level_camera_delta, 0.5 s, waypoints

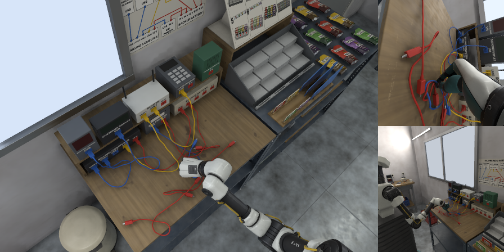R 44 1118 443, -3 87 49, -100 1 -8, 0, tips 15 39 126, 17 53 126, 6 45 63, -10 43 56, -22 42 51. Base. Camera 1967, 4 86 51, 100 -5 0

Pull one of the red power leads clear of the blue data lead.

R499478504500500500500t503525490i504477490m500500500r500500500l500500500 B500500500
